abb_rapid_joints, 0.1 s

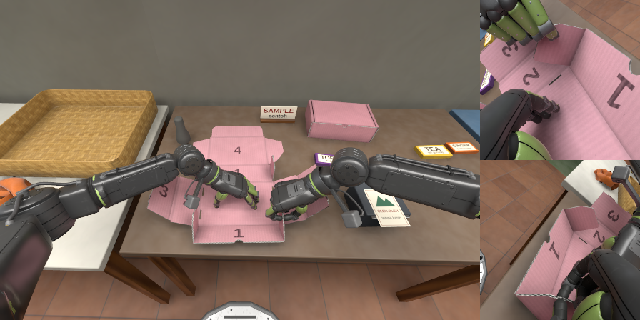R joints 68 55 -87 117 93 -50 -36, 352 -111 70, -2 1 -100, 0 100 1, 0, tips 19 42 105, 19 56 107, 7 43 64, -10 40 58, -21 39 53. L joints 56 31 -77 94 84 -54 -39, 424 15 16, 2 -3 -100, 1 100 -3, 96, tips 15 9 123, 21 -106 124, 2 -108 126, -13 -107 121, -28 -105 102. Torso joints 427. Base. Head 0 49. Camera 97 0 594, 66 0 -75, 0 -100 0
T_ROB_R: MoveAbsJ [67.6,55.0,-87.3,117.4,93.0,-50.1,-35.5], vmax, fine, tool0;
T_ROB_R: g_MoveTo 0.0;
T_ROB_R: Set_thumb [18.6,41.6,105.1];
T_ROB_R: Set_index [18.6,56.0,107.3];
T_ROB_R: Set_middle [6.6,43.3,64.4];
T_ROB_R: Set_ring [-9.6,40.3,58.0];
T_ROB_R: Set_little [-21.1,39.4,52.9];
T_ROB_L: MoveAbsJ [56.3,31.3,-76.6,93.9,83.6,-54.3,-38.7], vmax, fine, tool0;
T_ROB_L: g_MoveTo 96.0;
T_ROB_L: Set_thumb [15.2,9.3,122.9];
T_ROB_L: Set_index [21.2,-105.8,124.2];
T_ROB_L: Set_middle [2.0,-107.5,125.7];
T_ROB_L: Set_ring [-12.7,-106.8,121.4];
T_ROB_L: Set_little [-28.0,-104.7,102.0];
Set_torso [427.2];
Set_base [0.0,0.0,0.0];
Set_head [0.1,48.7];

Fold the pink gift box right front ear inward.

T_ROB_R: MoveAbsJ [67.6,53.7,-86.8,114.3,94.3,-50.7,-37.6], vmax, fine, tool0;
T_ROB_R: g_MoveTo 0.2;
T_ROB_R: Set_thumb [20.0,55.8,95.5];
T_ROB_R: Set_index [22.0,41.9,98.1];
T_ROB_R: Set_middle [6.6,43.8,63.7];
T_ROB_R: Set_ring [-9.7,40.6,57.7];
T_ROB_R: Set_little [-20.9,39.8,52.3];
T_ROB_L: MoveAbsJ [56.1,30.7,-77.4,92.9,83.4,-55.0,-39.2], vmax, fine, tool0;
T_ROB_L: Set_thumb [15.4,7.5,123.2];
T_ROB_L: Set_index [21.2,-105.7,124.3];
T_ROB_L: Set_middle [5.4,-108.3,126.1];
T_ROB_L: Set_ring [-12.8,-106.9,121.3];
T_ROB_L: Set_little [-27.9,-104.9,102.0];
Set_base [0.1,0.0,0.0];
